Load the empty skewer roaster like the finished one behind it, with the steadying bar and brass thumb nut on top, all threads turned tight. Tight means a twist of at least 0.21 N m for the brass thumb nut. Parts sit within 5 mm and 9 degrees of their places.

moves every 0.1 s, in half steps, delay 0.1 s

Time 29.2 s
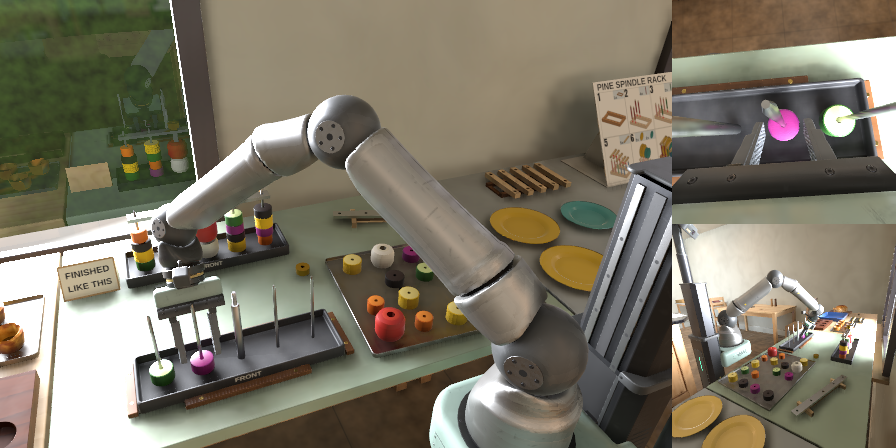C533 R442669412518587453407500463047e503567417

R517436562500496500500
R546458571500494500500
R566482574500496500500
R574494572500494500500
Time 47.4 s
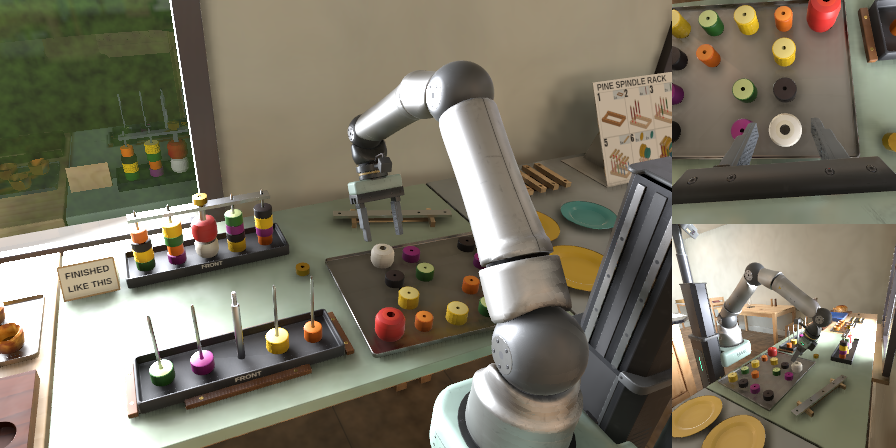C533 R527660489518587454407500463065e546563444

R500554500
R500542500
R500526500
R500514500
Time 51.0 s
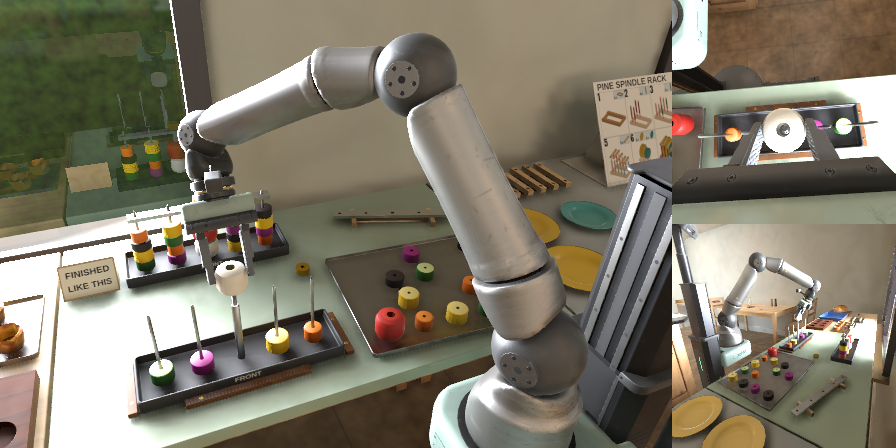C533 R458631416519587454407500463051e524546409

hold
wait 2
R500504502
R500510502
R500518500e498506510
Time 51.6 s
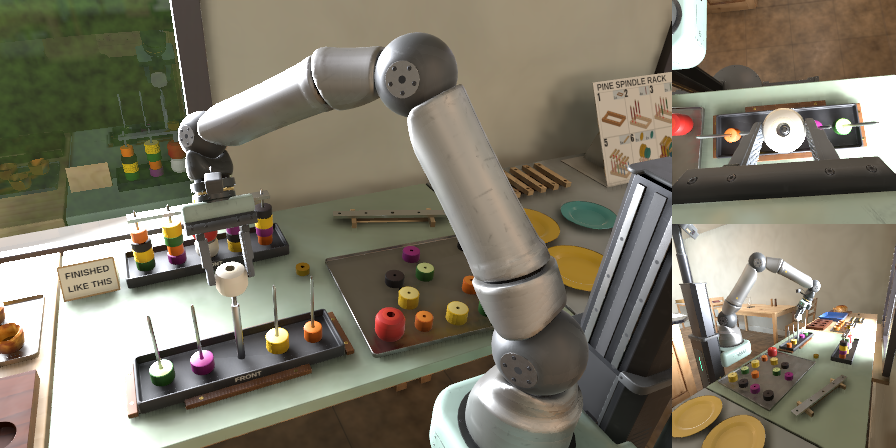C533 R458631416518587453407500463051e524546409

R500526500
R500534502
R500540500
R500554498
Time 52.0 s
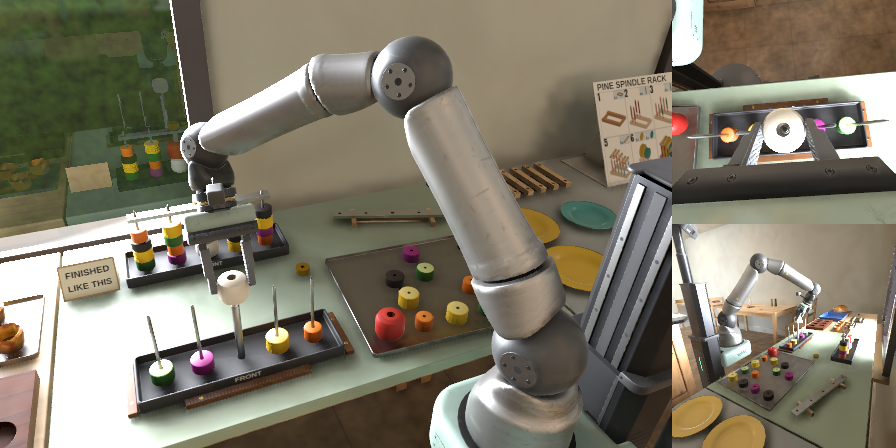C533 R458637416518587453407500463051e522547411

R500568500
R500574500
R500574500
R500574500
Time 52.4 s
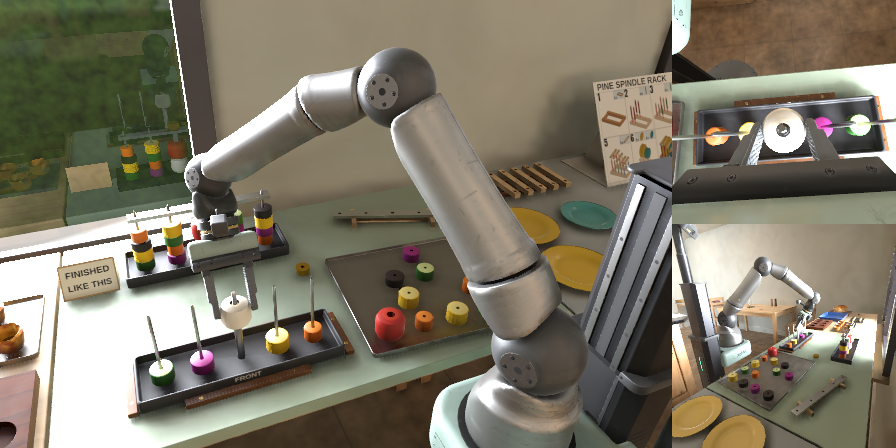C533 R458651416518586453407500463051e518552415

R500572500e481532524
R500558500
R500540502
R500524500
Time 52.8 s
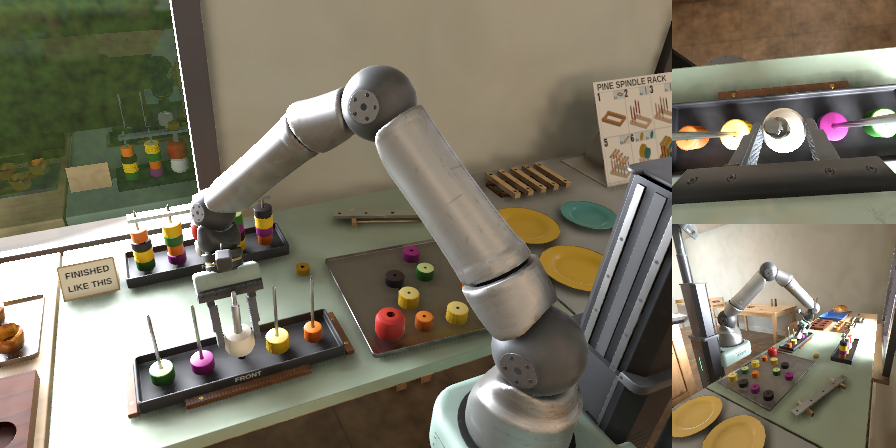C533 R458666416518586453407500463051e513559419

R500514500500500500507
R500506500
hold
hold
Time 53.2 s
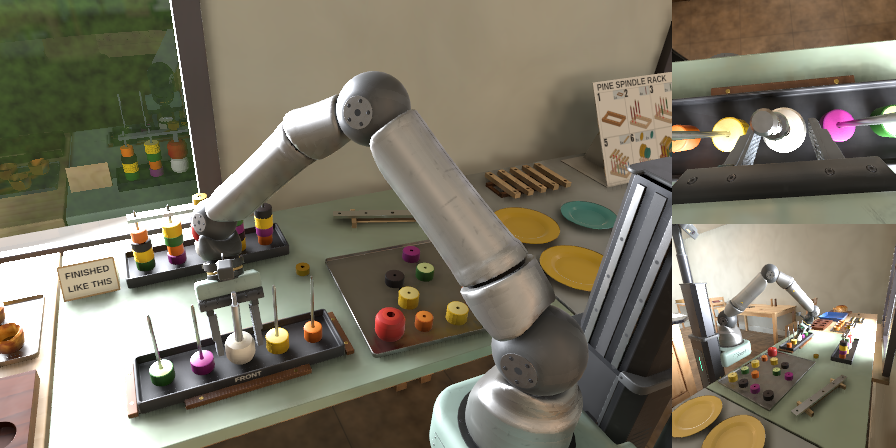C533 R458670416518587453407500463058e512560420

hold
hold
R496482510
R492460520
R487436534
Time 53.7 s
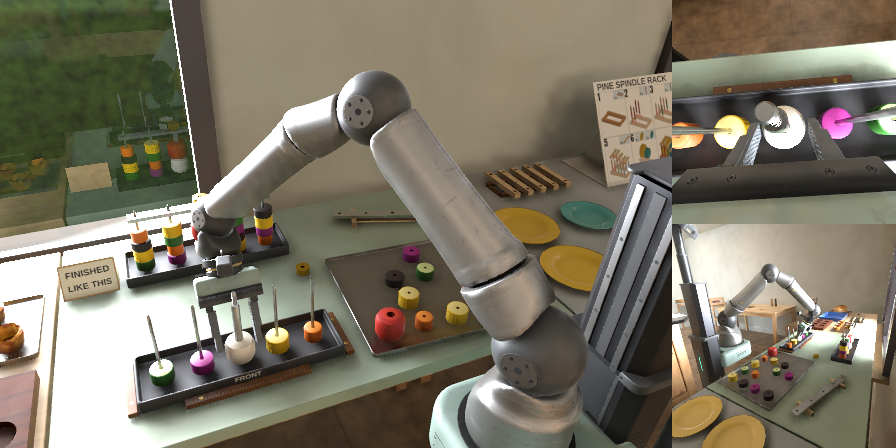C533 R457667418519586453407500463058e512560420

R483418544
R481408550
R481404552
R487404552
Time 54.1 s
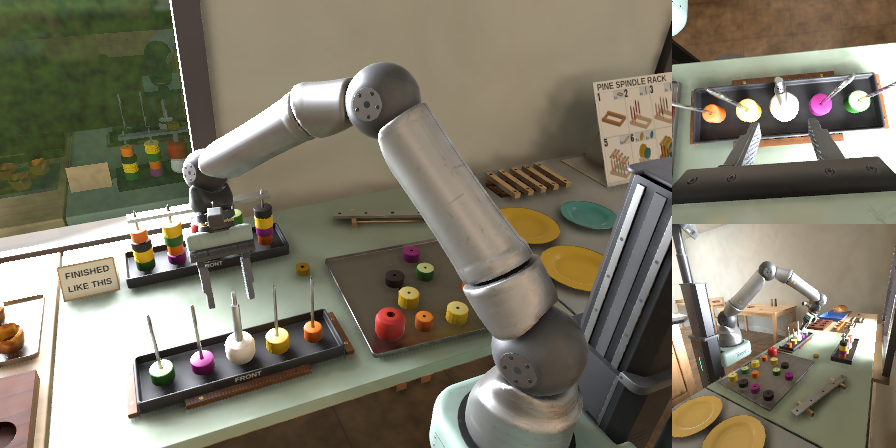C533 R454649428518587453407500463058e515557419

R499408554e516494510
R527418551
R555430551
R581452540
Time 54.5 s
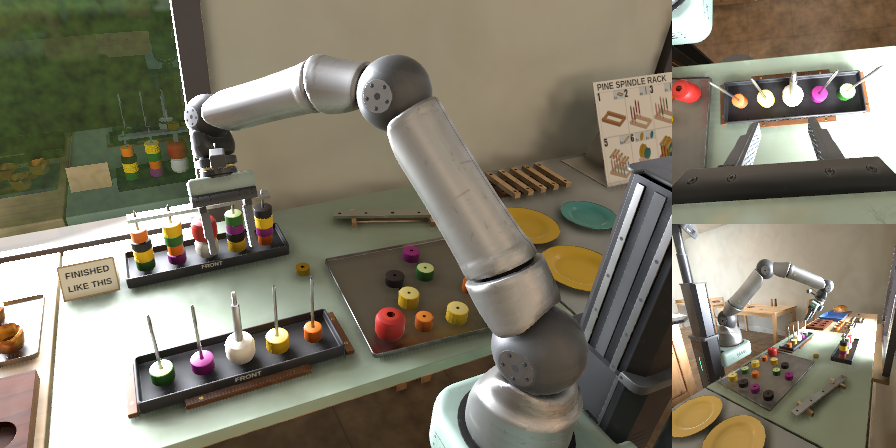C533 R457629439518587453407500463058e519555420

R599478530
R607496523
R607508519500500500496
R606520517
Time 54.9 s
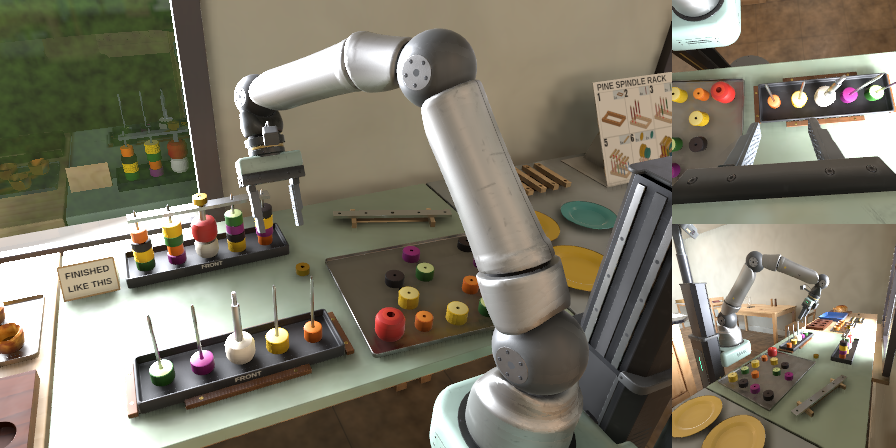C533 R478625446518587453407500463058e531546418

R604528517e550478491
R600538518e544486497
R598546518e536490499
R594552516e530494503
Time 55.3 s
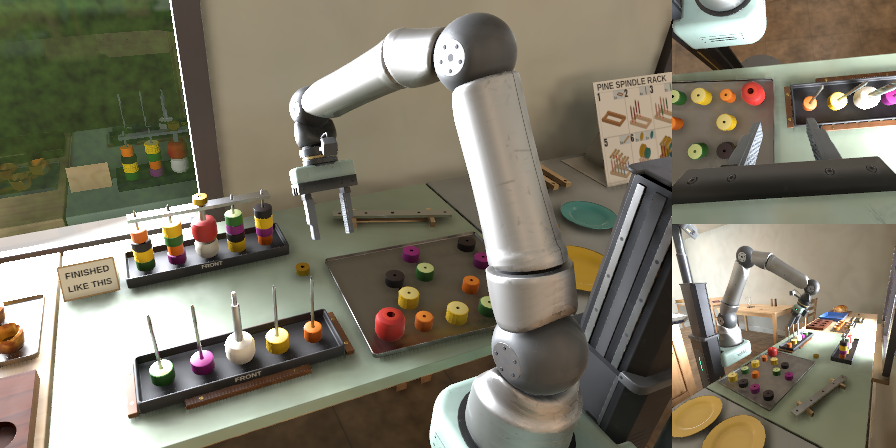C533 R501633449518587453407499464054e542541415

R592556516
R588562516
R586564514
R582566514
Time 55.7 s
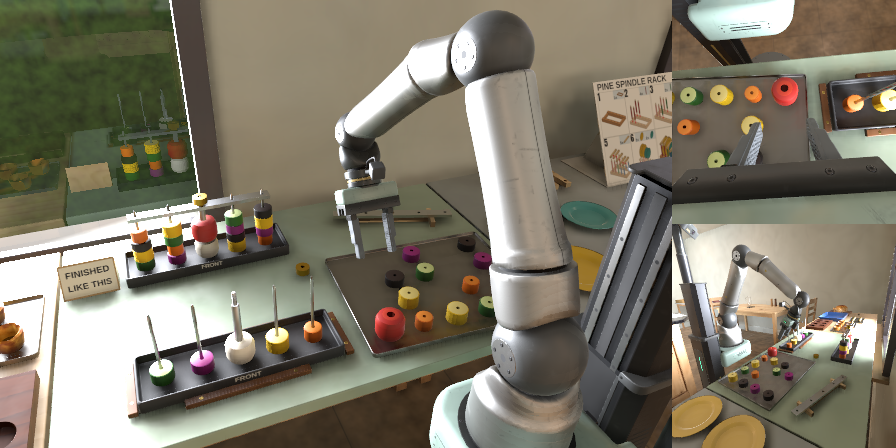C533 R522646453518587453407500464054e548541417

R578566514
R556556511
R532538505
R514520502
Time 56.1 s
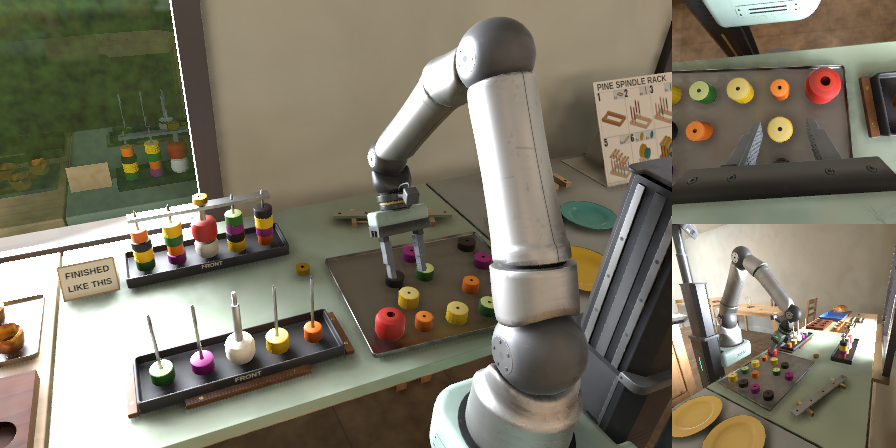C533 R536659455518587453407500464054e551544423

R504506502
R500500500
hold
R500502500
R500518500e502508514
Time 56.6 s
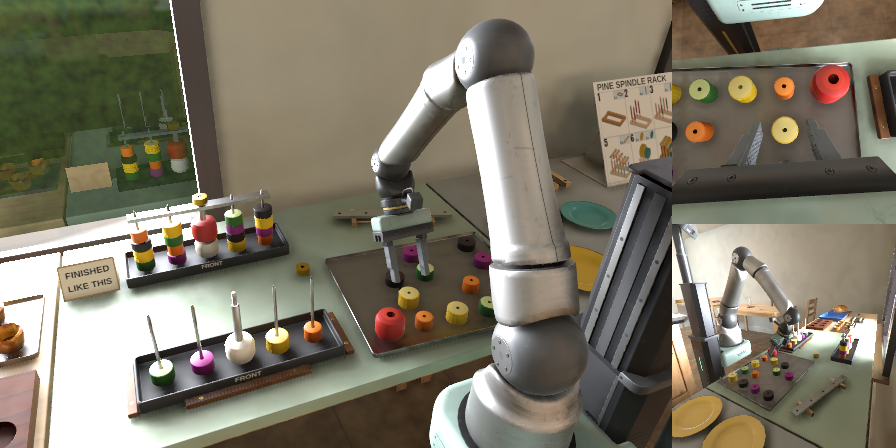C533 R537660455518587453407500463054e551544425

R500538500e501516524
R500550500
R500552498
R500542500
